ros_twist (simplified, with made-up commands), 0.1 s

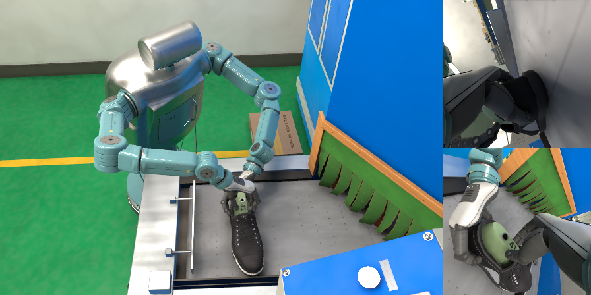R 690 -166 121, 18 -12 -98, 62 78 2, 24, tips 18 25 125, 16 65 124, 4 64 125. L 661 -147 46, 69 -55 -47, 62 79 -3, 70, tips 15 -3 125, 21 -87 125, 4 -88 125. Camera 1135 -699 1135, -49 49 -73, 73 69 -3

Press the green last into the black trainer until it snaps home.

right_twist: {linear: {x: 0.005, y: 0.006, z: -0.004}, angular: {x: 0.00, y: 0.00, z: 0.00}}
right_gripper: {position: 0.027}
right_thumb: {thumb_x: 0.000, thumb_y: -0.012, thumb_z: -0.004}
right_index: {index_x: 0.000, index_y: 0.000, index_z: 0.000}
right_middle: {middle_x: -0.002, middle_y: 0.010, middle_z: 0.000}
left_twist: {linear: {x: 0.000, y: 0.000, z: 0.000}, angular: {x: 0.00, y: 0.00, z: 0.00}}
left_gripper: {position: 0.054}
left_thumb: {thumb_x: 0.006, thumb_y: -0.174, thumb_z: -0.016}
left_index: {index_x: -0.005, index_y: 0.112, index_z: -0.005}
left_middle: {middle_x: 0.000, middle_y: 0.062, middle_z: -0.004}
